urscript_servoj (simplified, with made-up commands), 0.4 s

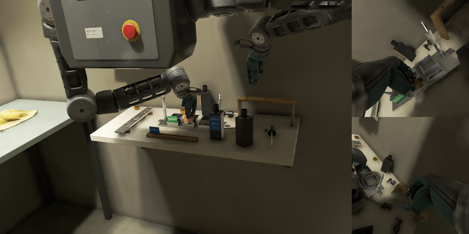R joints 80 79 -105 135 39 -49 55, 414 -240 207, -1 -1 -100, 94 34 -1, 18, tips 15 30 125, 24 63 125, 6 63 125, -10 40 66. L joints 3 11 -52 108 -27 -84 50, 395 26 59, 3 17 -99, -100 -1 -3, 0, tips 15 -39 124, 27 -50 124, 6 -53 125, -10 -43 56. Torso joints 622. Base. Camera -694 -448 545, 83 41 -38, 40 -91 -10
right: servoj([1.3877, 1.3794, -1.8386, 2.3632, 0.6801, -0.8497, 0.9650])
right: rq_move(207)
right: set_thumb([0.015, 0.030, 0.125])
right: set_index([0.024, 0.063, 0.125])
right: set_middle([0.006, 0.063, 0.125])
right: set_ring([-0.010, 0.040, 0.066])
left: servoj([0.0456, 0.1962, -0.9040, 1.8915, -0.4683, -1.4651, 0.8664])
left: rq_move(255)
left: set_thumb([0.015, -0.039, 0.124])
left: set_index([0.027, -0.050, 0.124])
left: set_middle([0.006, -0.053, 0.125])
left: set_ring([-0.010, -0.043, 0.056])
set_torso([0.622])
set_base([0.000, 0.000, 0.0000])

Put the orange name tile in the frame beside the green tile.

right: rq_move(206)
right: set_thumb([0.015, 0.030, 0.124])
right: set_index([0.023, 0.063, 0.125])
right: set_middle([0.006, 0.064, 0.125])
left: servoj([0.0320, 0.2080, -0.8846, 1.8945, -0.4362, -1.4245, 0.8795])
left: set_thumb([0.021, -0.070, 0.108])
left: set_index([0.019, -0.035, 0.116])
left: set_middle([0.005, -0.036, 0.116])
set_base([0.000, 0.000, 0.0003])
